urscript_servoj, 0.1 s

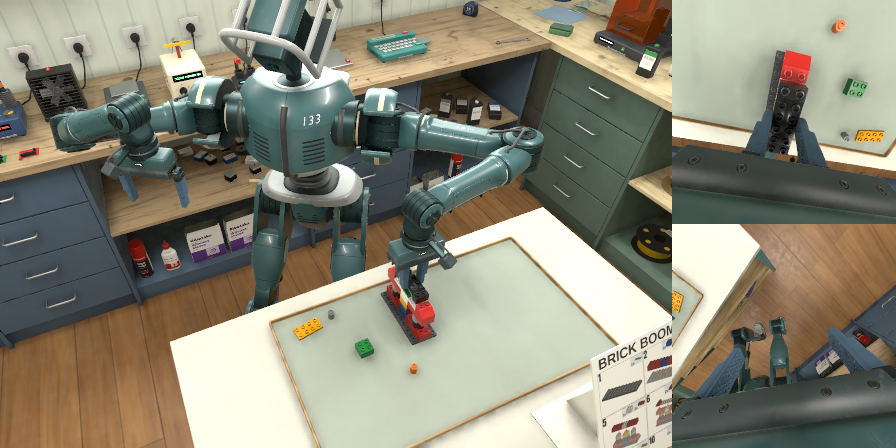R joints 97 57 -63 120 -69 116 -111, 345 -234 286, 0 0 -100, 0 -100 0, 110. L joints 108 78 -107 125 -86 89 79, 352 328 134, 0 0 -100, 55 -83 0, 30. Torso joints 381. Base. Camera 1065 306 958, -71 -15 -68, -18 98 -2
servoj([1.6965, 0.9869, -1.1061, 2.0963, -1.1971, 2.0161, -1.9302]) # right
rq_move(0) # right
servoj([1.8914, 1.3694, -1.8621, 2.1781, -1.5063, 1.5519, 1.3849]) # left
rq_move(184) # left
set_torso([0.381])
set_base([0.000, 0.000, 0.0000])

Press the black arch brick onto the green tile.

servoj([1.8784, 1.3699, -1.8678, 2.1789, -1.5189, 1.5381, 1.3854]) # left
rq_move(205) # left
